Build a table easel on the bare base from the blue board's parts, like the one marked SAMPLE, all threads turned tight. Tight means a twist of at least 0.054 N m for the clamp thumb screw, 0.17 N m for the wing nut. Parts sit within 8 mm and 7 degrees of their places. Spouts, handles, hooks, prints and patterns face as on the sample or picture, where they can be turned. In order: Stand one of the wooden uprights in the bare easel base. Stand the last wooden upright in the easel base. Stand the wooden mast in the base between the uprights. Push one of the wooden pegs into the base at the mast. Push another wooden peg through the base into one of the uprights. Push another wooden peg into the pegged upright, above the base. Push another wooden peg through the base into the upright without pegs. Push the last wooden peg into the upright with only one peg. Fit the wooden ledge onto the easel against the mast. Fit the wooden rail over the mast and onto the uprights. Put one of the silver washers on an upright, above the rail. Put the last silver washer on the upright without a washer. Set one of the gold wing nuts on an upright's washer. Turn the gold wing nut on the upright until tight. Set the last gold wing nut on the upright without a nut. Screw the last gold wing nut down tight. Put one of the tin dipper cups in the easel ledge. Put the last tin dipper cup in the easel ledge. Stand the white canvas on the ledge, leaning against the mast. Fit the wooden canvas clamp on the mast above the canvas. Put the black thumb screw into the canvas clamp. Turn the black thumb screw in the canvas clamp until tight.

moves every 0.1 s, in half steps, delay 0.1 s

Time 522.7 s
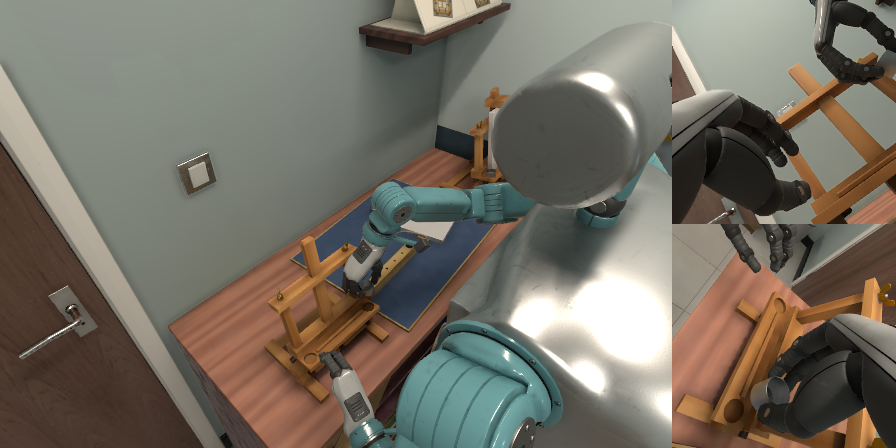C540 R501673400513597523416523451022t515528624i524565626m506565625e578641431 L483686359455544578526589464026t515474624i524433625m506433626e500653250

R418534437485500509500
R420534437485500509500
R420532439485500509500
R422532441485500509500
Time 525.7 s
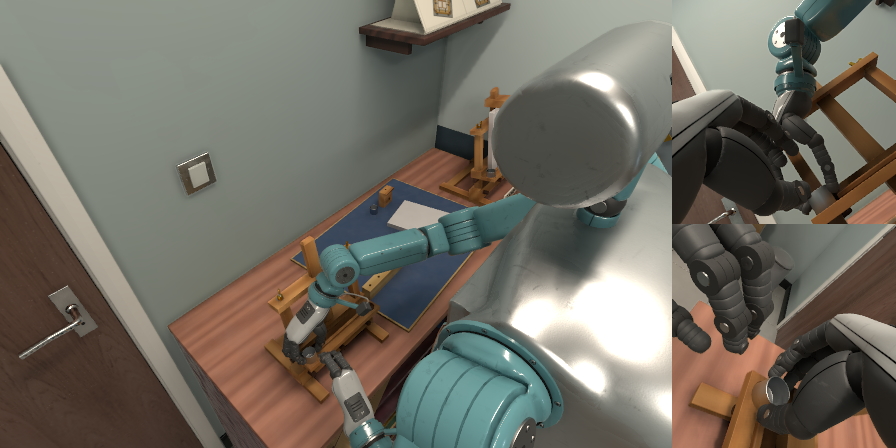C540 R470694373503600499415502448025t515527624i524567626m507566625e556643411 L483686359455544578526590464026t515474624i524433625m506433626e500652250

R500468500t500494500i500505500m500505500
R509456489t500496500
R521452481500502502500t500499500i500502499m500502500
R527444486498508504500m500501500
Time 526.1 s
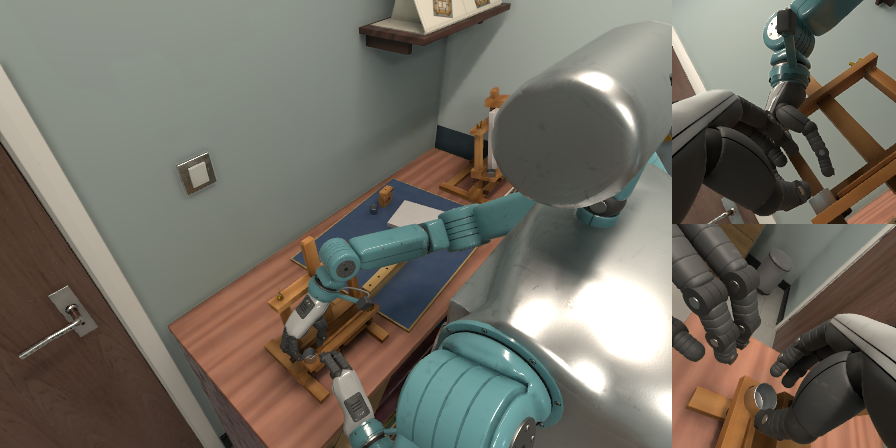C540 R471688373503600499415502448036t515521624i524572626m507571625e556642412 L483686359455544578526589464026t515474624i524433625m506433626e500652250

R528440496496514508500
R522436507497518512500
R519440513497520514500
R513454513497516510500
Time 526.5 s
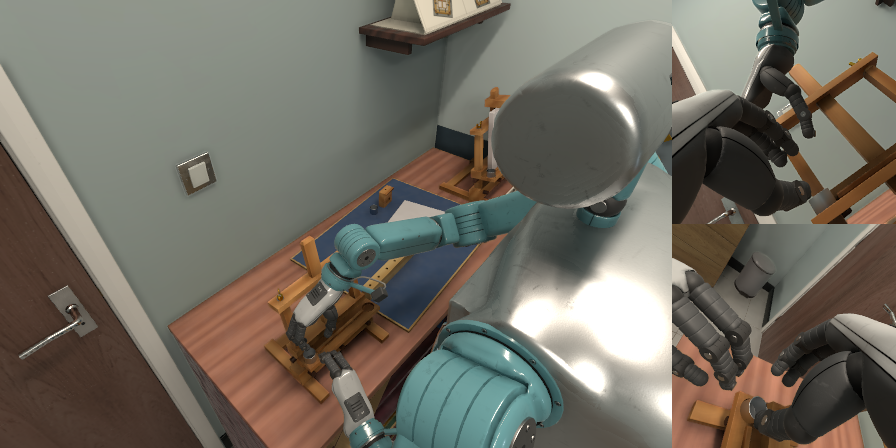C540 R476675372496600498410496456036t515521624i524573625m507572625e561643417 L483686359455544578526590464026t515474624i524433625m506433626e500652250

R507472510496510506500i500499500
R502486504
R500496502500502500500
hold
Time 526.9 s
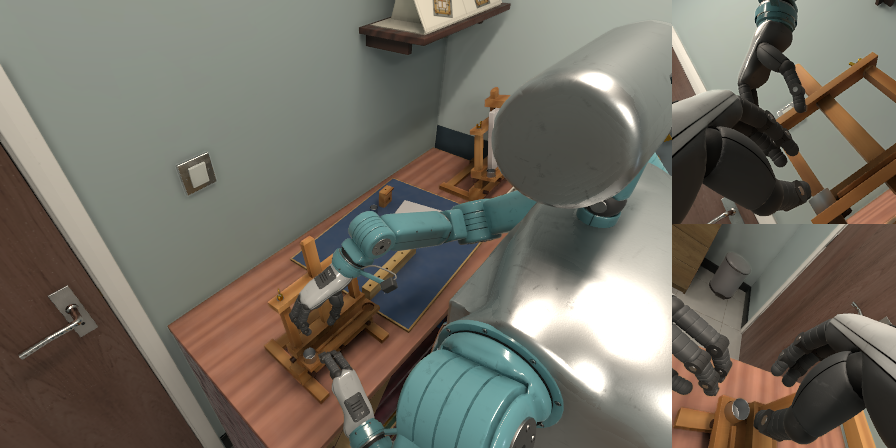C540 R478668374490599496407490464036t515521624i524572625m507572625e564644419 L483686359455544578526590464026t515474624i524433625m506433626e500652250

hold
hold
B498494506
B496484515
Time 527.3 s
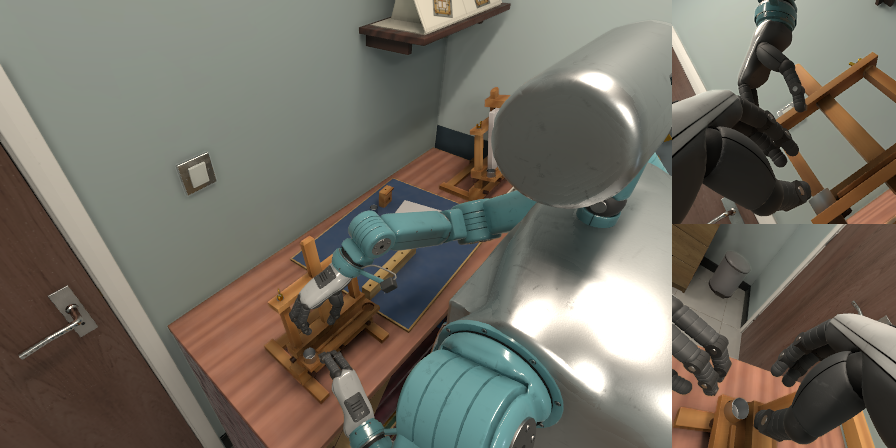C540 R478668374491599497407490464036t515521624i524572625m507572625e564644419 L483686359455544578526589464026t515474624i524433625m506433626e500652250

B494473526
B491462536
L502500502 B489453545
B488446552
